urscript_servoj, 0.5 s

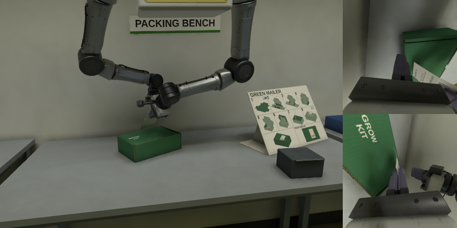R joints 16 11 -101 93 -37 -69 -5, 217 97 978, 68 35 -65, 57 30 76, 0. L joints 30 23 -79 89 35 -75 -11, 355 76 948, 0 0 -100, -98 -20 0, 0. Torso joints 679. Base. Camera -887 179 1245, 96 -14 -24, -16 -99 -3
servoj([0.2784, 0.1917, -1.7563, 1.6298, -0.6425, -1.2060, -0.0798]) # right
rq_move(254) # right
servoj([0.5234, 0.4049, -1.3858, 1.5460, 0.6109, -1.3066, -0.1838]) # left
rq_move(255) # left
set_torso([0.679])
set_base([0.000, 0.000, 0.0000])

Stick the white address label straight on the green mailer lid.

servoj([0.2670, 0.1827, -1.7566, 1.5603, -0.6678, -1.1600, -0.0388]) # right
rq_move(252) # right
rq_move(254) # left
set_base([0.000, 0.000, 0.0003])
